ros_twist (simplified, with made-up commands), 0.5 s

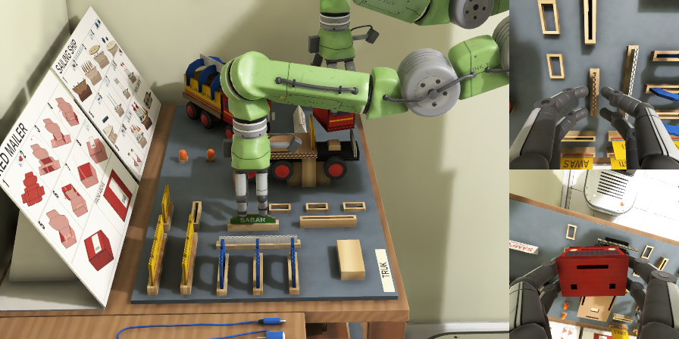R 444 -48 171, 0 -1 -100, -28 96 0, 85, tips 18 -52 147, 18 49 147, -18 49 147, -18 -52 147. L 610 191 59, -1 0 -100, 2 100 0, 17, tips 18 17 147, 18 -16 146, -18 -17 146, -18 17 147. Base. Camera 577 1554 833, 2 -89 -46, -100 -1 -3

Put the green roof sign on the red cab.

right_twist: {linear: {x: 0.005, y: 0.085, z: -0.030}, angular: {x: 0.00, y: 0.00, z: -0.49}}
right_gripper: {position: 0.070}
right_thumb: {thumb_x: 0.000, thumb_y: 0.000, thumb_z: 0.000}
right_index: {index_x: 0.000, index_y: 0.000, index_z: 0.000}
right_middle: {middle_x: 0.000, middle_y: 0.000, middle_z: 0.000}
right_ring: {ring_x: 0.000, ring_y: 0.000, ring_z: 0.000}
left_twist: {linear: {x: 0.002, y: 0.002, z: -0.034}, angular: {x: 0.01, y: 0.00, z: 0.02}}
left_gripper: {position: 0.017}
left_thumb: {thumb_x: 0.000, thumb_y: 0.000, thumb_z: 0.000}
left_index: {index_x: 0.000, index_y: 0.000, index_z: 0.000}
left_middle: {middle_x: 0.000, middle_y: 0.000, middle_z: 0.000}
left_ring: {ring_x: 0.000, ring_y: 0.000, ring_z: 0.000}
cmd_vel: {linear: {x: 0.000, y: 0.000}, angular: {z: 0.000}}
